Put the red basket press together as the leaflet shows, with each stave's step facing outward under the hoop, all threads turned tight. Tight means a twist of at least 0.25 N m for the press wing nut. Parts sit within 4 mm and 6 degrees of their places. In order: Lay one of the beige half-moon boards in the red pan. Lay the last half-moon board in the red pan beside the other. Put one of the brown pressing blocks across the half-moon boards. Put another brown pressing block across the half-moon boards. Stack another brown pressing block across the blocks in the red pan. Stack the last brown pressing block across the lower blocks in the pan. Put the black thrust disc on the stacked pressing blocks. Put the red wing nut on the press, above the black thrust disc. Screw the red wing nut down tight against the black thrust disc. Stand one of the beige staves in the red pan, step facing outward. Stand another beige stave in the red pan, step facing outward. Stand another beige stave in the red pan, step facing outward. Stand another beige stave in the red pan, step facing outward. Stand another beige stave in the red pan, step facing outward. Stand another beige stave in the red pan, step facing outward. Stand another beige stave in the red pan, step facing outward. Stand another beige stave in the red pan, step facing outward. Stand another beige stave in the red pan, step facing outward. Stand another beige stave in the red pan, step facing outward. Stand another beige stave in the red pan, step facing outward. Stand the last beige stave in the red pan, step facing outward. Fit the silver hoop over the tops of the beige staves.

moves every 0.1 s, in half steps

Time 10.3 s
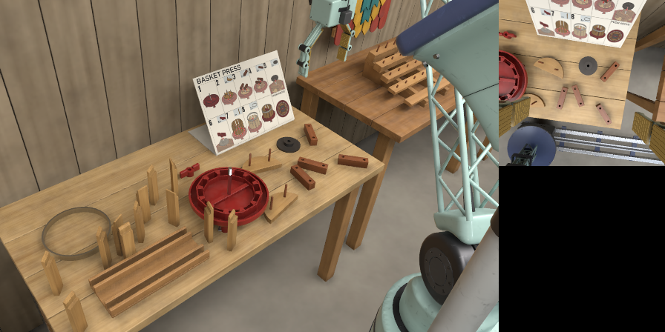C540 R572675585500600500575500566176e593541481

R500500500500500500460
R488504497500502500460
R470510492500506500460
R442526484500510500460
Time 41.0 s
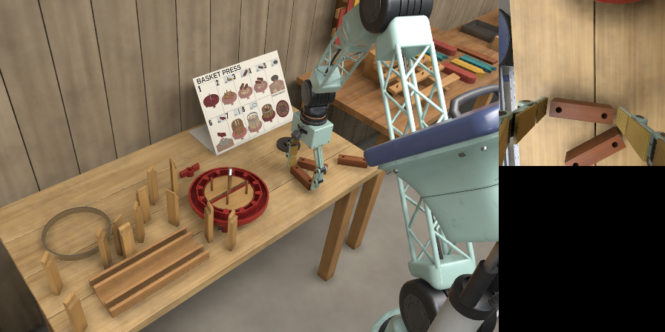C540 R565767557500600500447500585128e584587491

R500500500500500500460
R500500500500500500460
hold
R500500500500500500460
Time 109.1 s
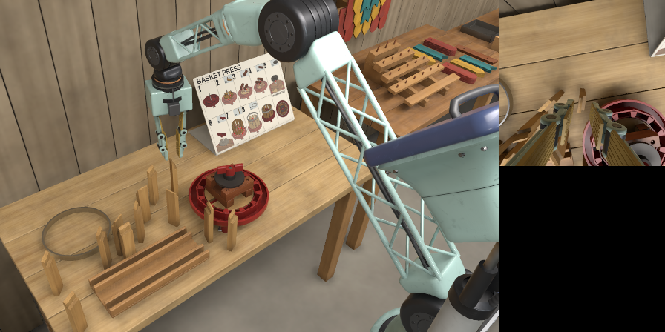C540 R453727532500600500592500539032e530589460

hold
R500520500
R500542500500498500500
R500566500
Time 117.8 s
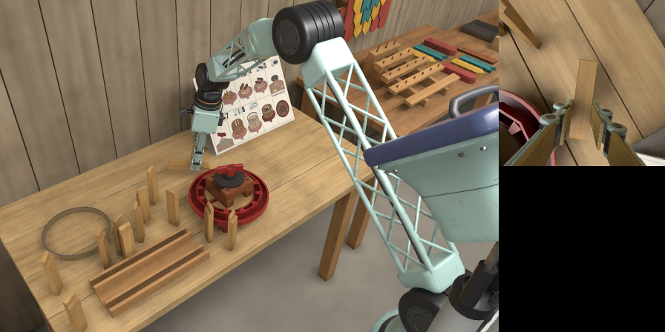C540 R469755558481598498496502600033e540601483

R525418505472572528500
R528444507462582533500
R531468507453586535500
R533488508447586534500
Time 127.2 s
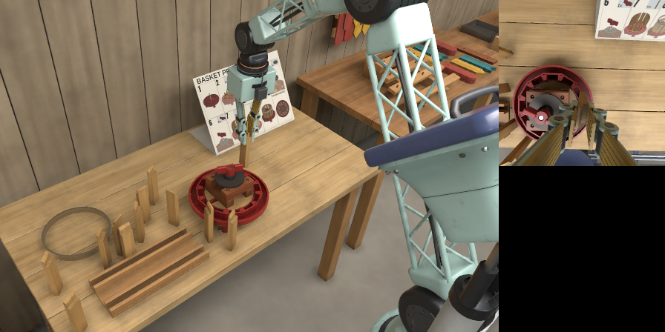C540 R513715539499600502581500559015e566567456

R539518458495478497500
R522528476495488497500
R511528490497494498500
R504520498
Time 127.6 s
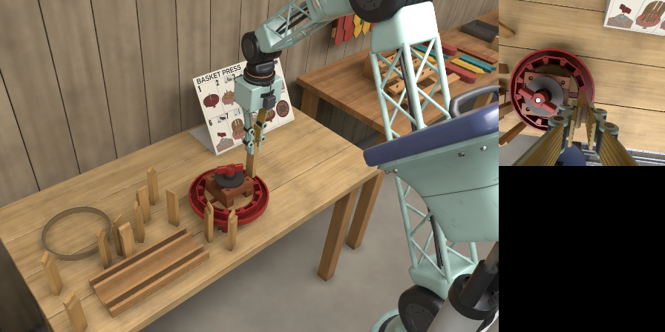C540 R517721534500600500576500565015e568565454

hold
hold
hold
R500508500
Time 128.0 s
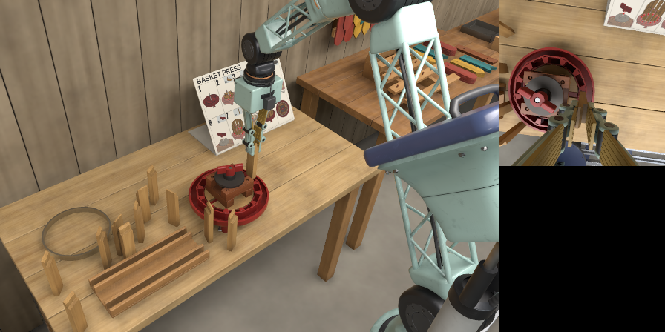C540 R517721534500600500576500565015e568565455

R501518498
R501524498
R500522500
R500526500
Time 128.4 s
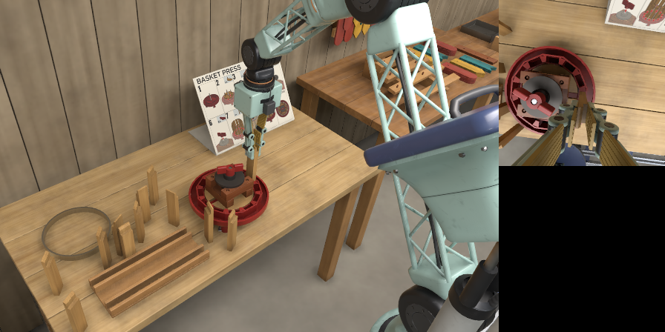C540 R517725534500600500576500565015e567567456

R500532500
R500530500
R500524500
hold
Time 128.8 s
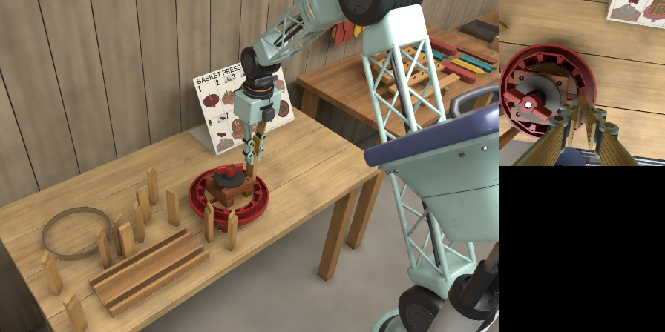C540 R517731534500600500576500565015e565569459

R500504500
hold
hold
R500500500500500500517
hold
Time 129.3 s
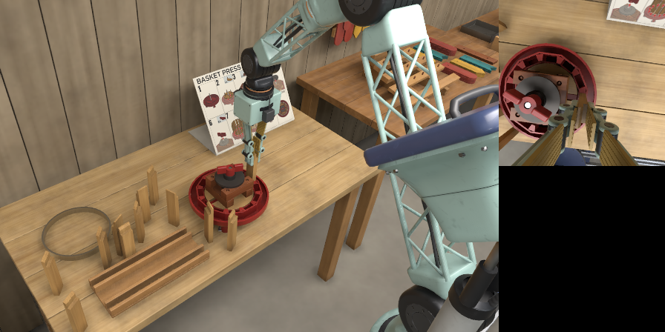C540 R517731534500600500576500565015e565569459

hold
hold
R500496500
R500480500
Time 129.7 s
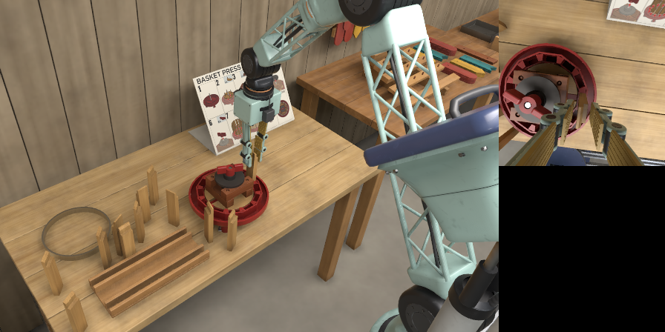C540 R517731534500600500576500565032e565569459

R500460500
R497434501
R494420499500502500500
R477432496500508500500
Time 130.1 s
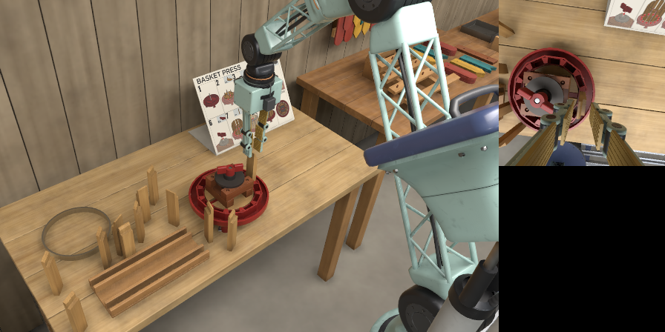C540 R517719534500600500576500565032e568565454

R456454492498516499500
R423484489498528499500
R395500484498536499500
R377514480500542500500
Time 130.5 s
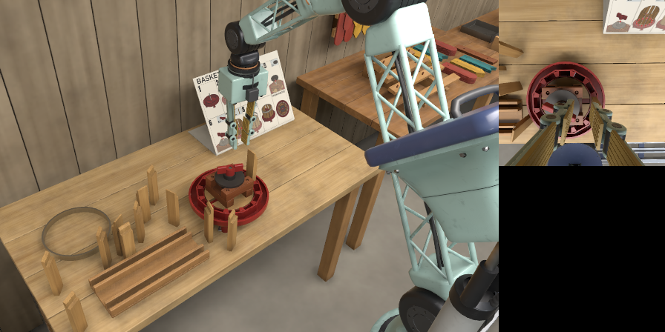C540 R503713532500600500586500550032e562566452

R373520478500544500500
R374520476501546503500
R372522480501546503500
R372520480501546503500
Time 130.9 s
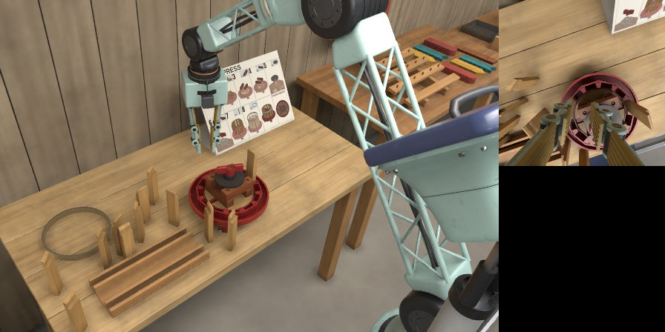C540 R477717528502600500598498520032e546574453

R372522480500544504500
R372522480500544504500
R377522480500544504500
R392524482502538504500
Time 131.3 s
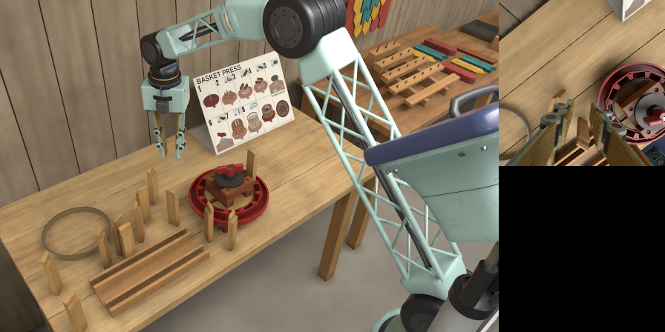C540 R451721523502600499599498488032e529585454

R415526487502530504500
R445528491501520505500
R472526497500510504500
R489514498
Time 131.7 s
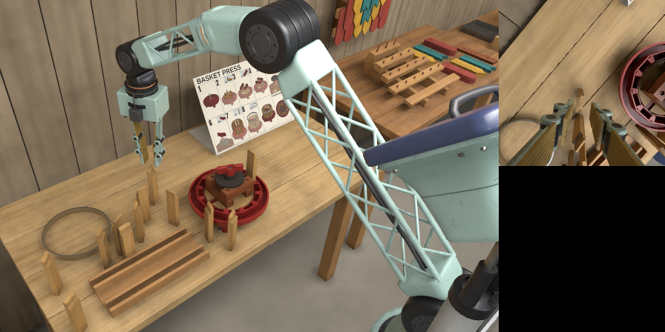C540 R438726521502600500596498472032e521592455

R496506500500500504500
hold
hold
R501520503500498500500
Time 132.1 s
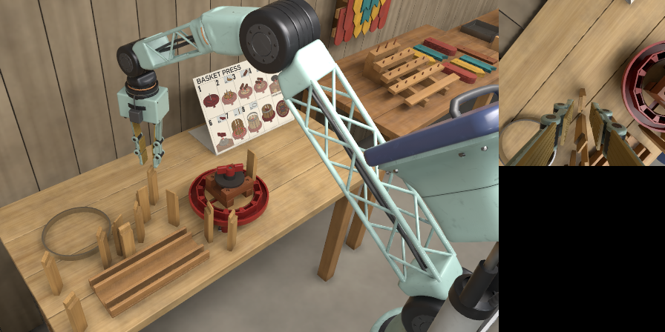C540 R437727521500600500596500472032e521592455

R502540504500496500500
R501566503
R502572501
R500562500
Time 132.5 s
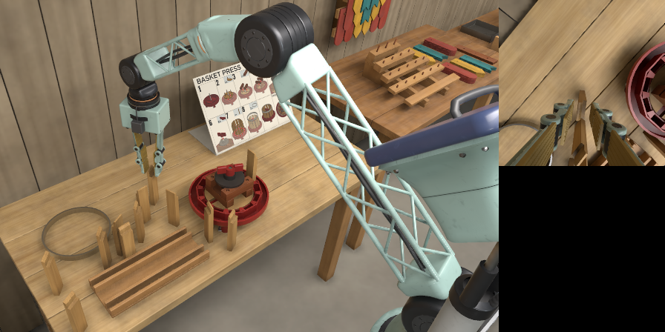C540 R438738521501600499596499474032e518597457

R500540500
R501518498
hold
hold
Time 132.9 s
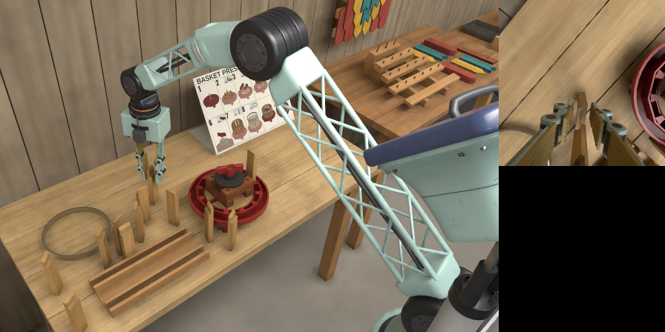C540 R438744521500600500596500474032e517599459

R500498500500500500468
hold
hold
hold
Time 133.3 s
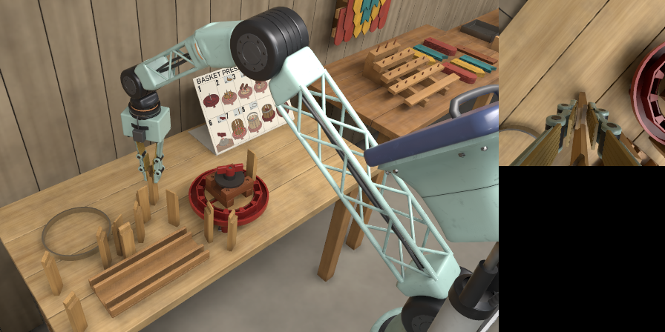C540 R438744521500600500596500474015e517599458

hold
hold
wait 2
R500480500
R502456501502498501500
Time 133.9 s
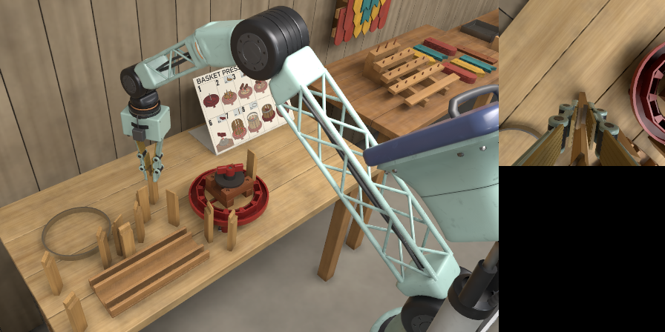C540 R438743521500600500596500474015e517598458

R510422503500494500500
R524406507500486500500
R554406516498468499500
R582418523498450499500
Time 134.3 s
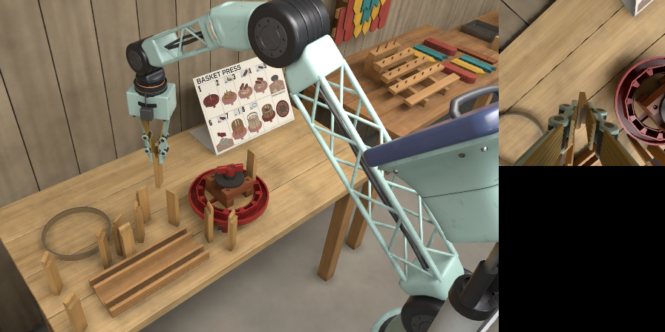C540 R445723524500600501600500490015e525589455

R604430529498438499500
R612430532498432499500
R613430533499430497500
R615430534500430496500
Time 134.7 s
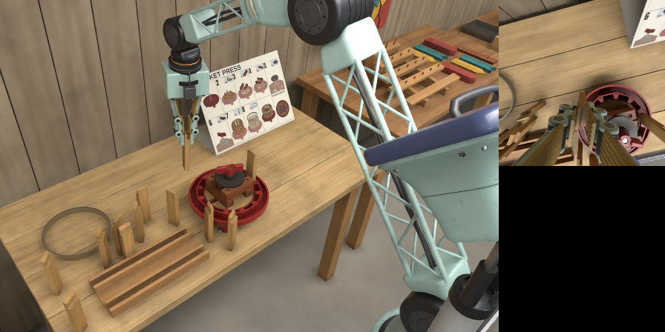C540 R465711529498600500595502532015e542576453

R615430534500430496500
R615430534500430496500
R611434533500432496500
R607436531500434496500
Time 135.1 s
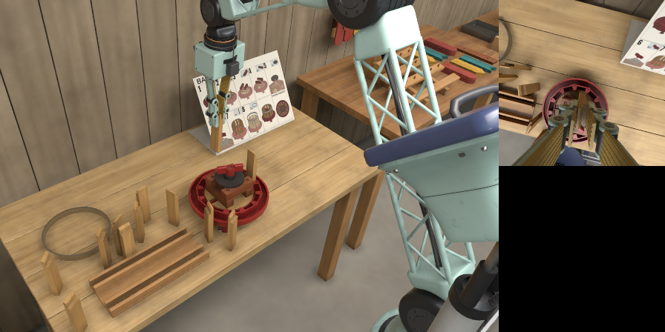C540 R491695537498600500563501578015e558567450

R596448527500442496500
R579466524500452496500
R555502517500466496500
R535536512500478496500
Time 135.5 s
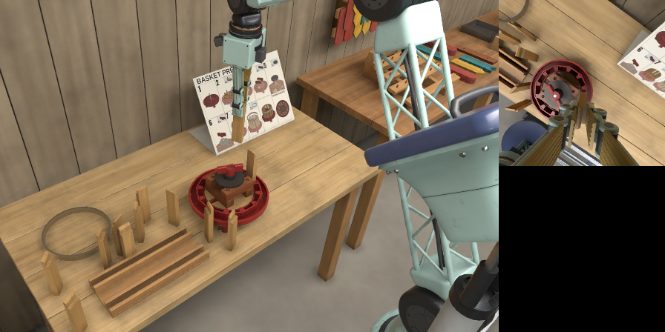C540 R506690541498600500536501593015e568563449

R516580507500488496500
R508612502
R502620501
R500604500
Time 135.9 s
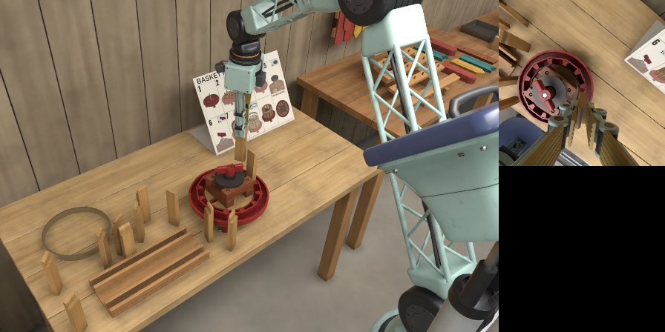C540 R507712541501600499533501595015e564568456

R498574499
R498546499
R501518498
hold
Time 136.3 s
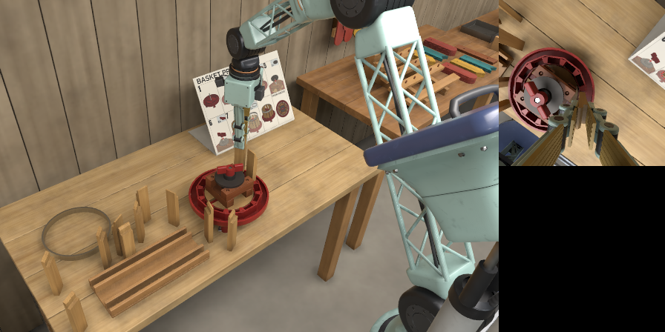C540 R507721541500600500533500594015e562571460

R500500500
hold
hold
hold
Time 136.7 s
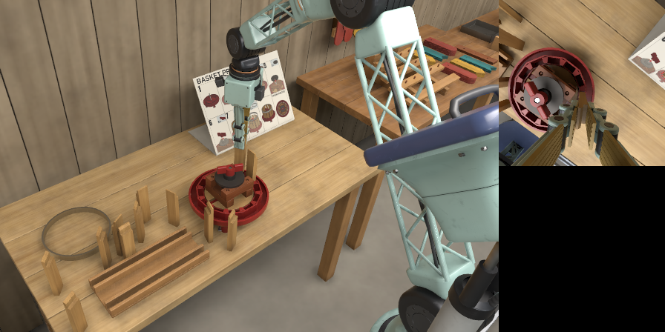C540 R507721541500600500533500594015e562571460

R500508500
R500516500
R500522500
R501522498
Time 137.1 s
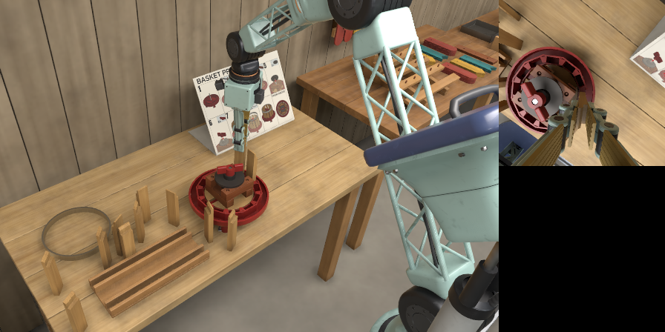C540 R507724541500600500533500594015e561572461

R500528500
R500532500
R500530500
R500522500
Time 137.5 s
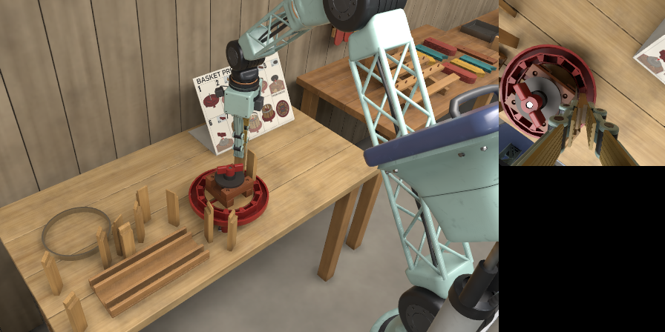C540 R507730541500600500533500594015e559574463

R500510500
R500504500
hold
hold
R500500500500498500517
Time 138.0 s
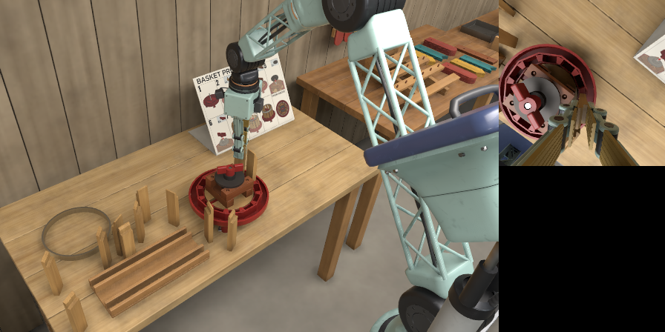C540 R507731541500600500533500594015e559574464

hold
R500500500500500500500
hold
hold
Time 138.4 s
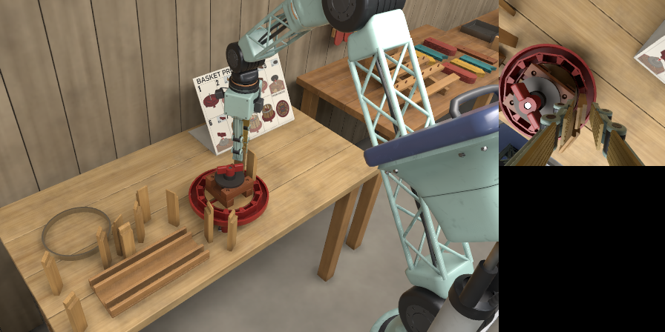C540 R507731541500600500532500595032e559574464

hold
R500490500
R500472500
R500446500
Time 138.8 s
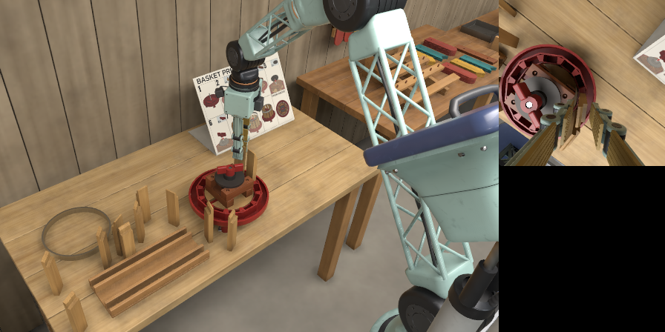C540 R507729541500600500532500595032e560573463

R497424498
R488424488500504500500
R475442476500508500500
R451472457498514499500
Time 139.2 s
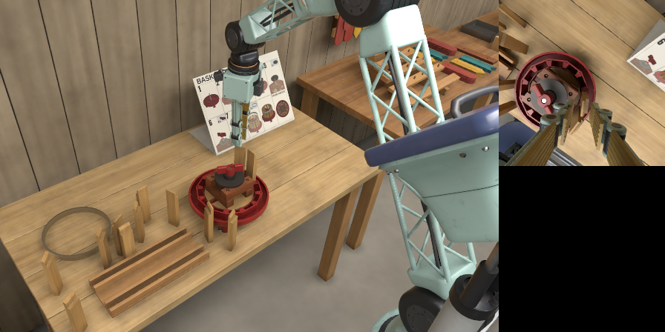C540 R505715539500600501535500594032e562568456

R428490436498522499500
R410502421498526499500
R404508415500528500500
R404510415499528502500
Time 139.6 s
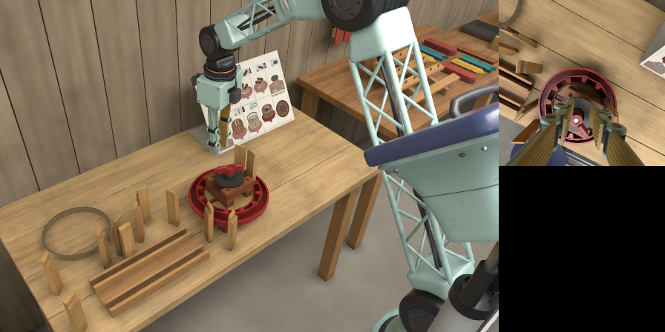C540 R488714524501600501551499586032e554567448

R405510413499528502500
R405510413497528501500
R403510412496528502500
R404508415498528503500
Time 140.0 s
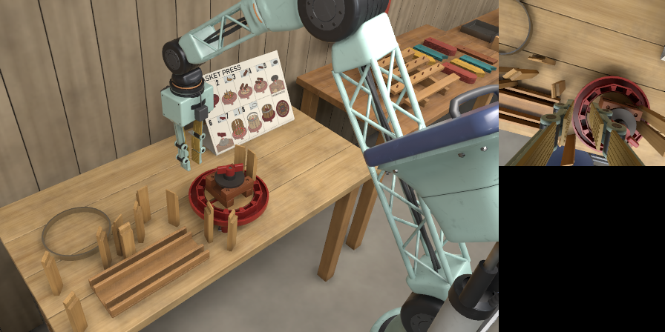C540 R468716506502600501567498574032e544569440

R404508415498528503500
R404510415498528503500
R405512413498528503500
R405508413498528503500
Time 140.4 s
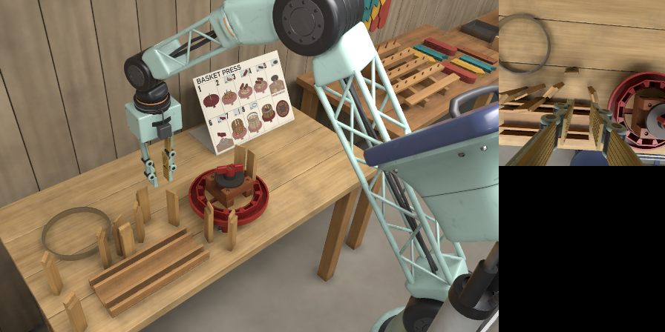C540 R448717488501600501581498559032e533572433

R405508413498528503500
R404510415498528503500
R402510414498528503500
R404510415498528503500
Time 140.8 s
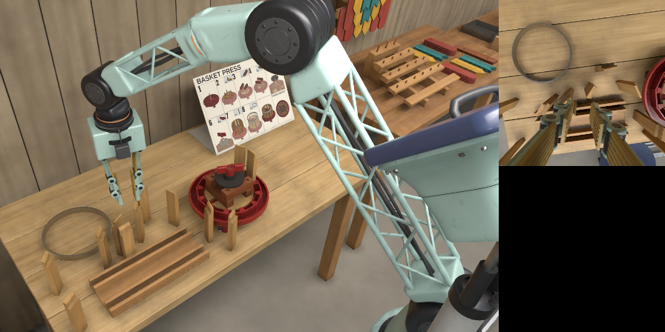C540 R429719470502600501591498541032e521577425

R404510415498526503500
R404510415498526503500
R402510414498528503500
R404510415498528503500
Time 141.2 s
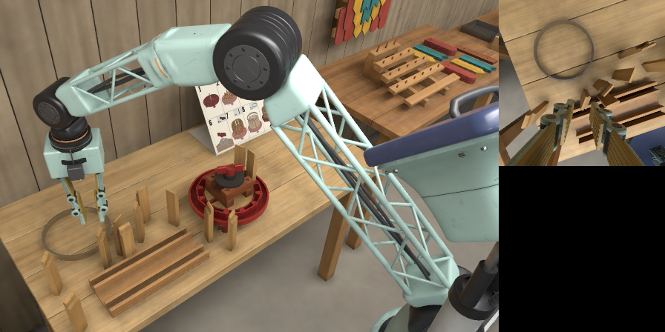C540 R409721452502600501598498521032e508585417

R404510415498528503500
R412514422498526503500
R422518432500522504500
R443520452500516504500
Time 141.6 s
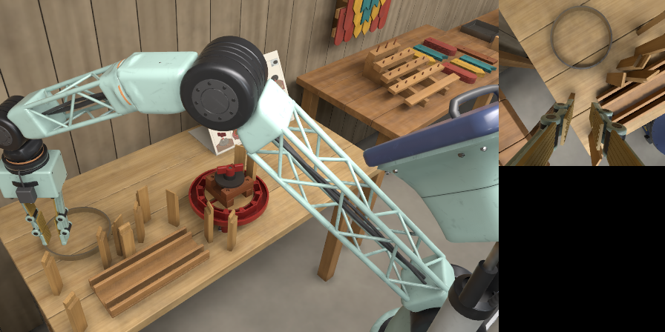C540 R391723436502600501600498503032e496595409

R465522472498510503500
R486518489
R497510498
hold
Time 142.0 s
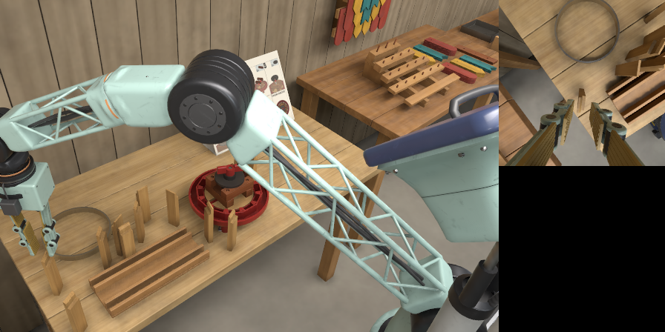C540 R386727432501600500600499498032e492599408

hold
hold
R500520500499496502500
R500540500500492500500
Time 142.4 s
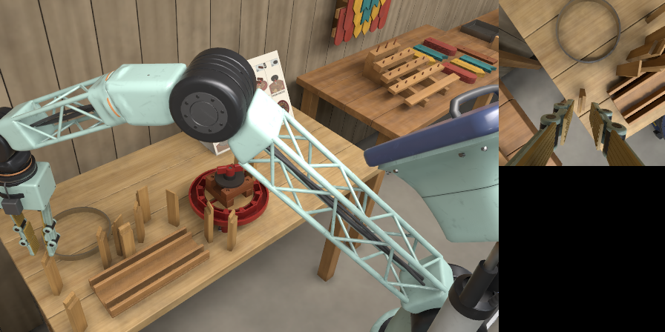C540 R386728432500600500600500499032e492599408

R501564503500492500500
R499572502
R502562501
R500544500
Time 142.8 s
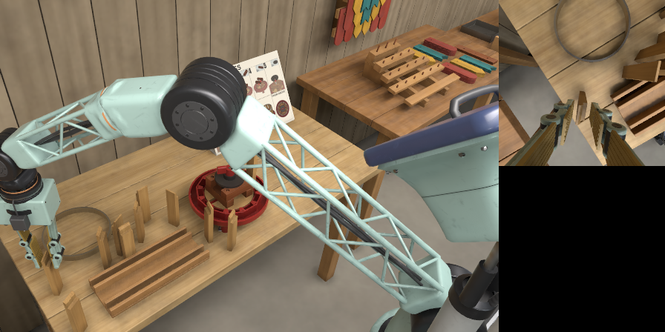C540 R386742432501600500600499503032e488604409

R500516500
R500506500
hold
R501500498500500500468
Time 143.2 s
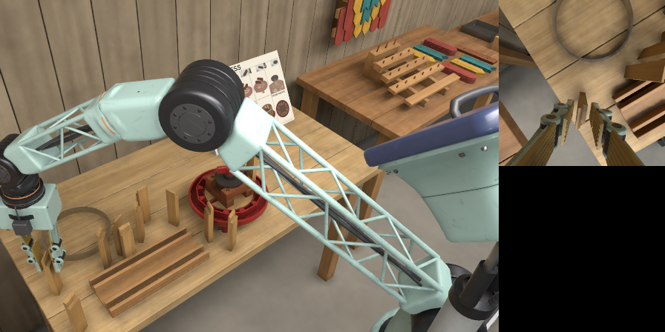C540 R386744432500600500600500503032e488605409

hold
hold
hold
hold
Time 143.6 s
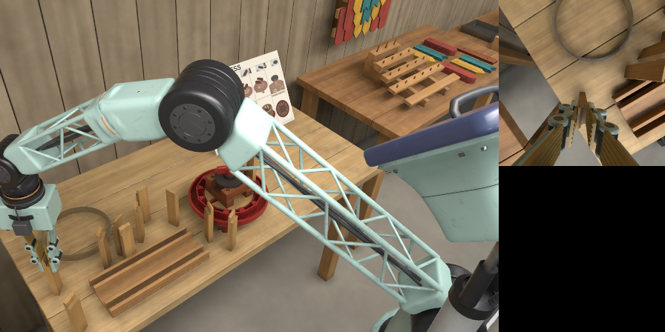C540 R386744432500600500600500503015e488605409

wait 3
R500480500
R502458501
R509422505
R520402514500502500500
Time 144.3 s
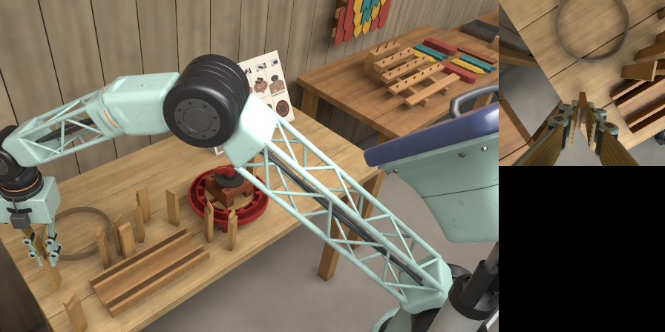C540 R387736432500600500600500503015e491601409

R543392526500504500500
R560396536500504500500
R570400542499504497500
R574404544499506497500
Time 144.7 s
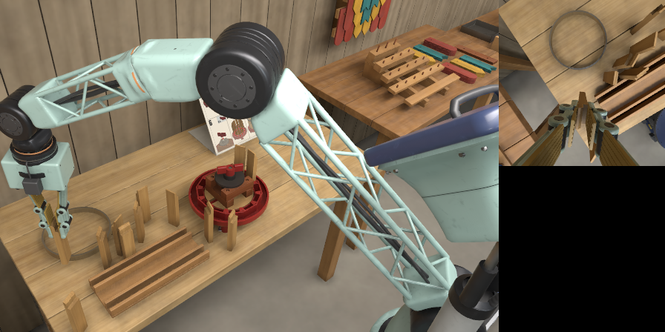C540 R396717438498600500600502501015e505586410

R576418545500506496500
R581434548500506496500
R591462554500508496500
R605484562500508496500
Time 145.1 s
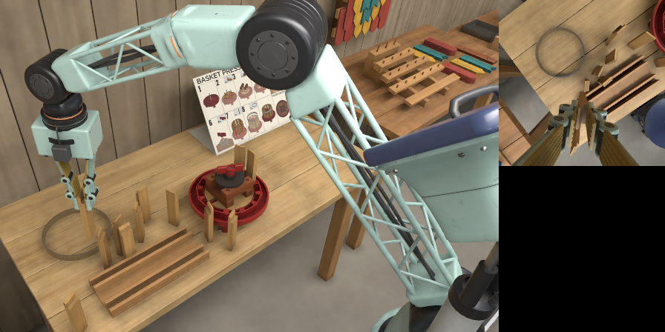C540 R414700449499600500600501495015e520574413

R612498567499508497500
R613500568499508497500
R613500568500510496500
R613500568500510496500
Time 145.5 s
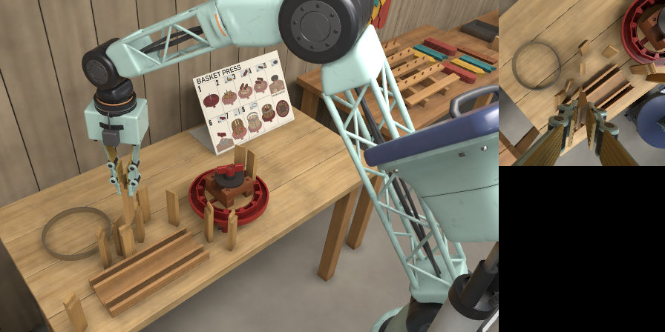C540 R438700462498600499599502489015e536565418

R613500568501508494500
R613500568502508497500
R613500568502508497500
R615500569502510497500
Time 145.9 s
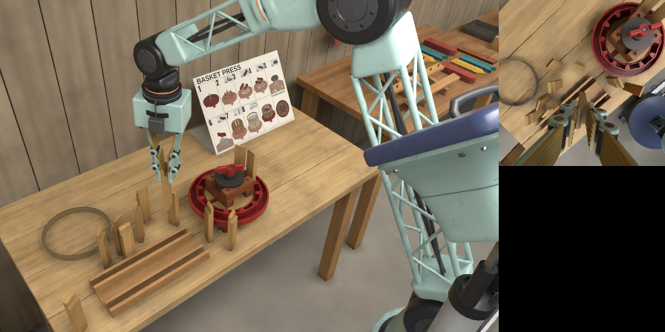C540 R458700474498600499599502484015e550559421

R613500568501510494500
R613500568501508494500
R613502568503508495500
R615504569502508497500
